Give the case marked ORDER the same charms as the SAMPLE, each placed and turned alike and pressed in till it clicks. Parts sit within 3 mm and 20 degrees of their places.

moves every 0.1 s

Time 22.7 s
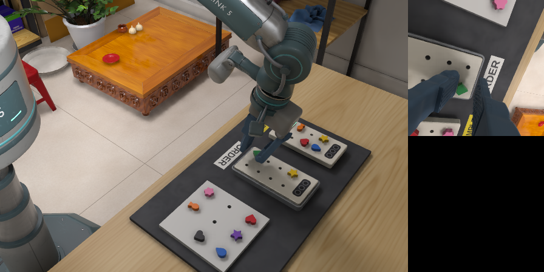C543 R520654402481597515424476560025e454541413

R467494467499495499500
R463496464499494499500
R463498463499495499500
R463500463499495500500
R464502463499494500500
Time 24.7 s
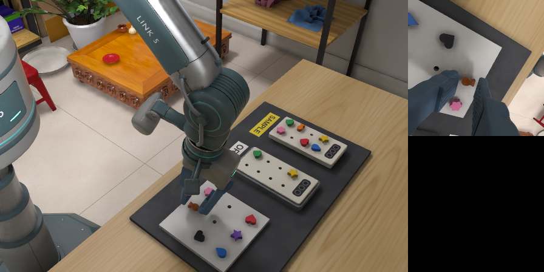C543 R492658373481598511415479548025e443527396

R497506504
R497509504
R498509502
R499508500
R500506499500500500496
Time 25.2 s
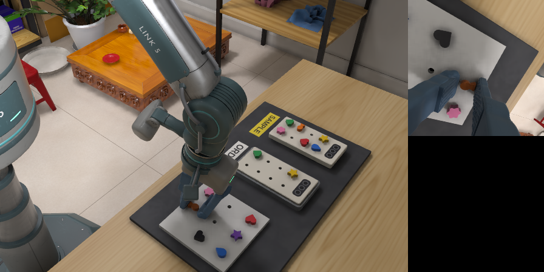C543 R491662374481598511415479548024e444530396

R500503500
R499502500500500500491
hold
hold
hold
R499501500500500500494
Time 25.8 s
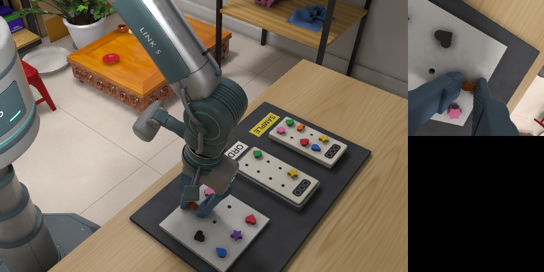C543 R491663374481598510415479548019e444531396

R499499500
R499496500
R499489500
R499483502500501500500
R505483505500508500500
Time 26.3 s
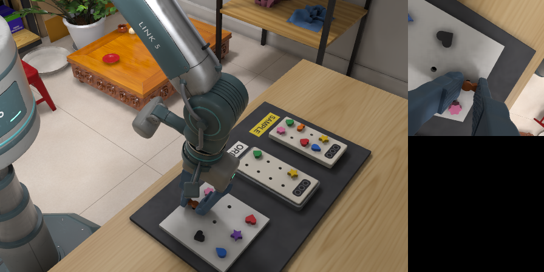C543 R491660374481598510415479548019e443528397

R512487510500516500500
R522489516500526500500
R528489521500533499500
R531490523500537499500
R531493523501538499500
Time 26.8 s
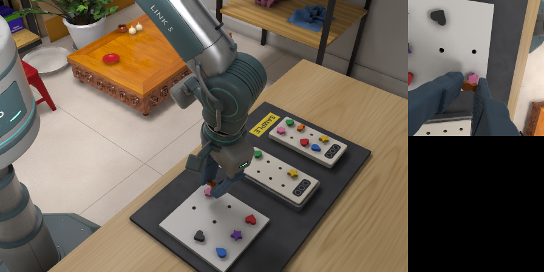C543 R503654381488598517446479581019e445528400

R531496523501538499500
R531498523501538499500
R532498522500538499500
R532499522500538499500
R532500521500538499500
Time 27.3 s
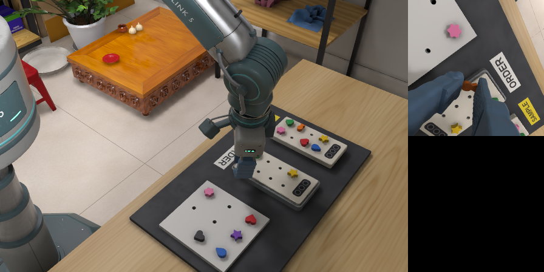C543 R519654393501598521509479597019e448531405

R530502521500537498500
R527503518500533498500
R523503516500528499500
R516502511500520499500
R510502507500513499500
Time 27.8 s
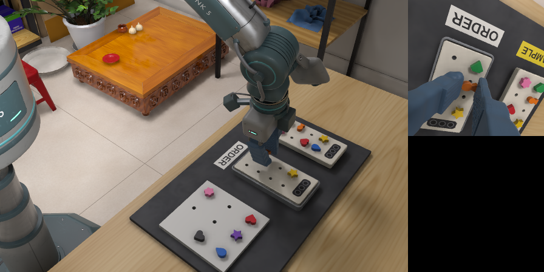C543 R533655401512598517557480580019e451534412

R503504503500507499500
R500507500
R498506499
hold
hold
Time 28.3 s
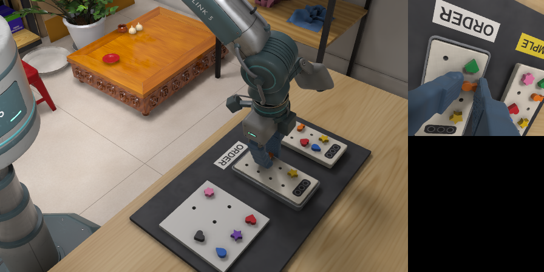C543 R534658402513598516562479576019e452536412

hold
R499498500
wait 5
R499500499
R499501498
R498503498
R498504498
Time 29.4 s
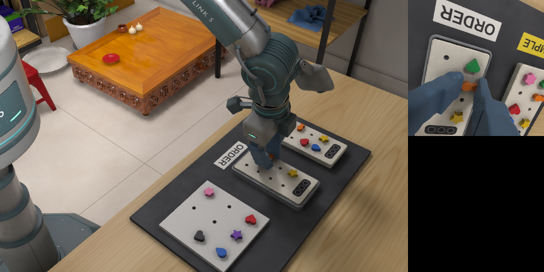C543 R534659402513598516562479576019e453537412

R498503499
hold
hold
hold
R499502500500500500490
R499504500
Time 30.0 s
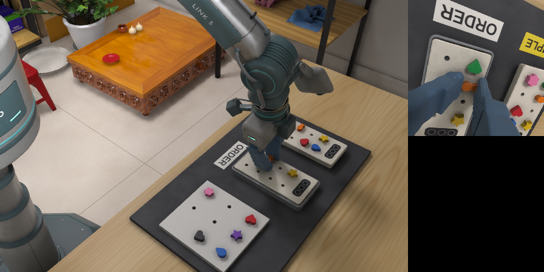C543 R534660402513598516562479576019e453538412

R499507501
R499510501
hold
hold
R499504500
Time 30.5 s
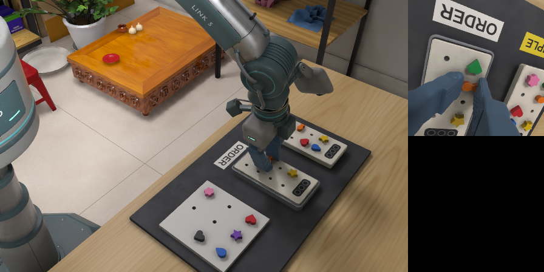C543 R534660402513598516562479576019e453539412

R498498500
R498496500
R498495500
R498494500
hold
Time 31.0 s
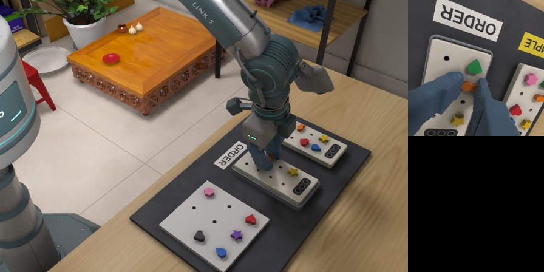C543 R534659402513598516562479576019e453537412

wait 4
R498498499
hold
hold
R498500499
R498502499500500500510
R498502499500500500504
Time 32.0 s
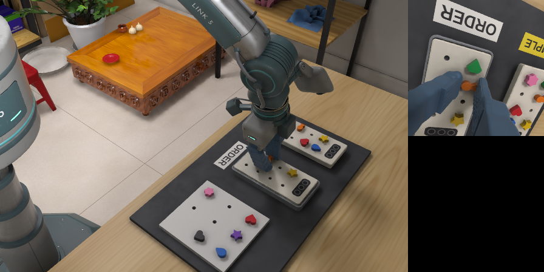C543 R534660402513598516562479576025e453537412

hold
hold
R498500499
R498496499
R497492499
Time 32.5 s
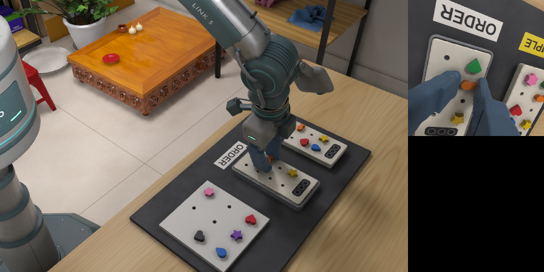C543 R534660402513598516562479576023e453537412

R498487499
R497485498500499500503
R494488492500494500500
R489492484500486500500
R483495473500477500500
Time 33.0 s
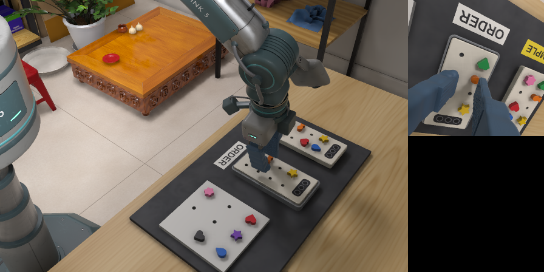C543 R532655398512598517555479581026e451534410

R479495465500470500500
R476496461500467500500
R475496460500466500500
R475497461500466501500
R476498460499466501500
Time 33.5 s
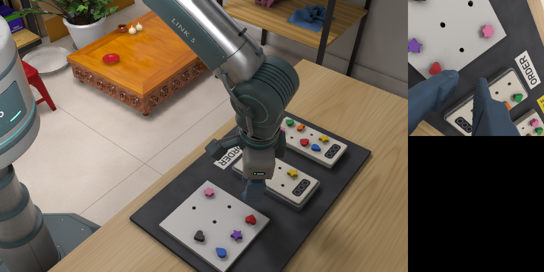C543 R520653377500598521497479598026e448536398

R476500461499466501500
R475500460499466500500
R476502460499466500500
R476505461499466501500
R479508465499470501500
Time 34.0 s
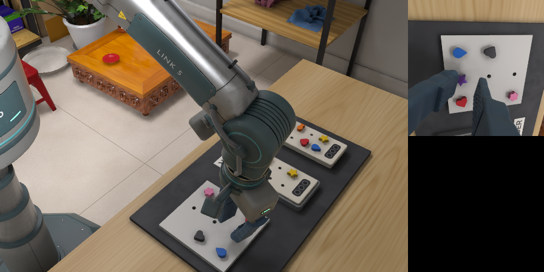C543 R508655357488598517442479579026e445542389

R482507471499475500500
R487505480500482500500
R492503487499488501500
R496501494499494501500
hold
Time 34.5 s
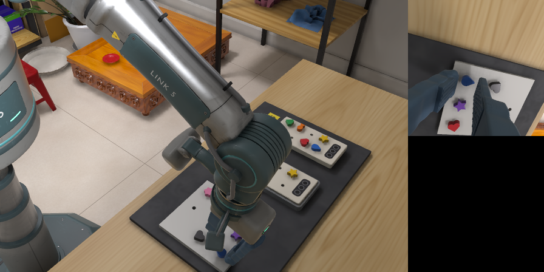C543 R504658349484598513425479562026e444547385

hold
hold
R499499501
hold
R499500502
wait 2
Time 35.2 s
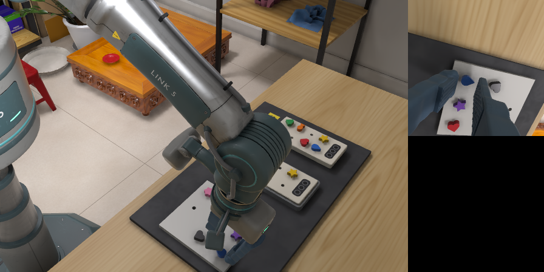C543 R504658349484598513425479563026e444547385

R499498501
hold
R499499501
R498502502
R497506502
R497509502
R498509501
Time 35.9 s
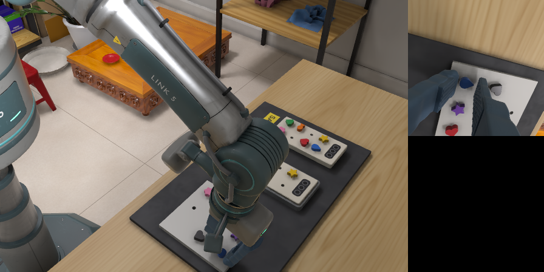C543 R503661350484598513425479563026e444548385

R500507500
R500506500500500499496
hold
R499502501500500500490
hold
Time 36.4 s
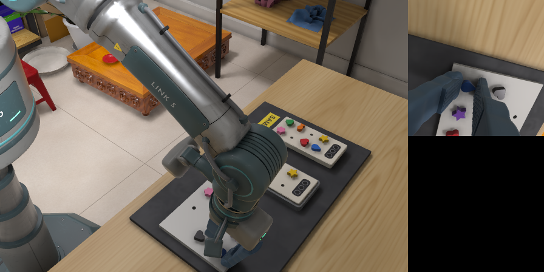C543 R503663349484598513425479563020e444550385

R499501501
hold
R499501501500500500494
R499499501
R499496501
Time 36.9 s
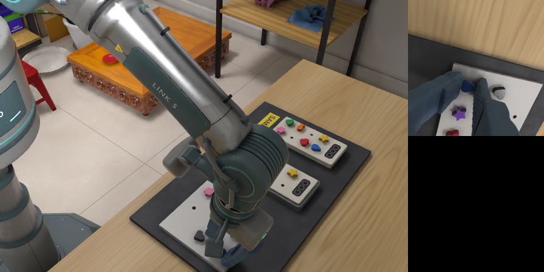C543 R503663349484598513425479563020e444551385

R499489501
R499482502500502499500
R502483504500508500500
R505489507500516500500
R510493511500526500500
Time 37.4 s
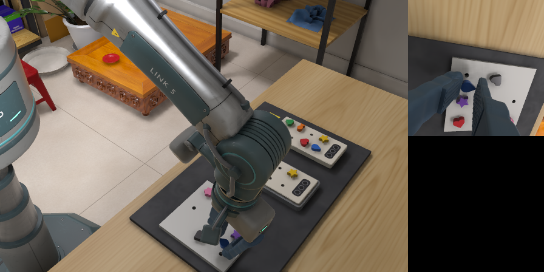C543 R505657351486598515435479574020e444546385

R513492514500534500500
R515491516501538499500
R516492516501538499500
R516493515500538499500
R515495515500539499500
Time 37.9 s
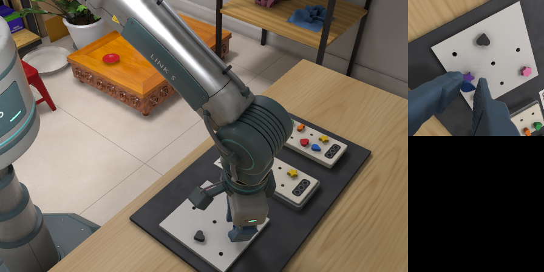C543 R513654358498598520495480598020e444542387

R515495515500539499500
R515496515501539499500
R516497515501538499500
R516498514500538499500
R515498514500538500500
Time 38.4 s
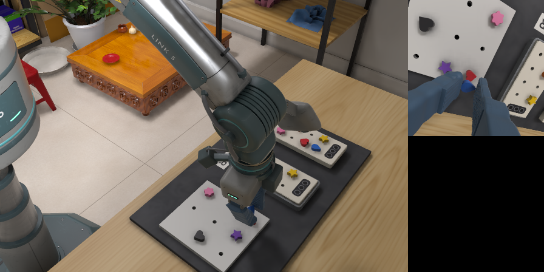C543 R522653366512598517558479579020e444536392

R515499514500539500500
R515498514500539499500
R515498514500539499500
R514499513500539499500
R514500513500538500500
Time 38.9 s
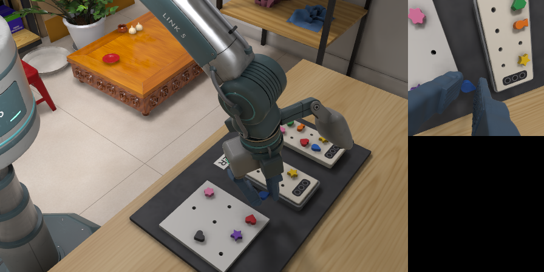C543 R530654372520598506595479524020e446533399

R514500513500538500500
R514500513500539500500
R514501513499539500500
R513502513499538500500
R511502512500534500500
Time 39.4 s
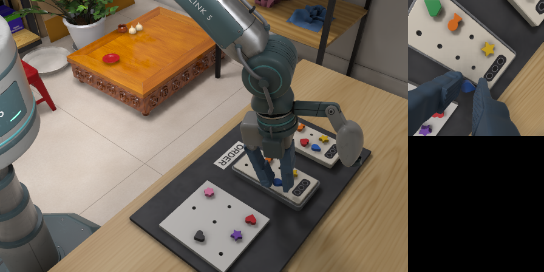C543 R537655379519598491589479460020e451535408

R509501510500529499500
R506500506500521499500
R503501504499514500500
R501504502
R500508501500502500500
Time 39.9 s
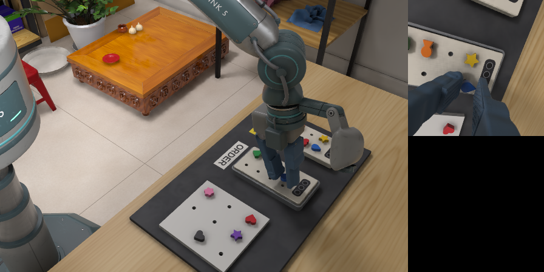C543 R540657381516598486575479437020e453539412

R498506500
hold
hold
hold
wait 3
R498498498
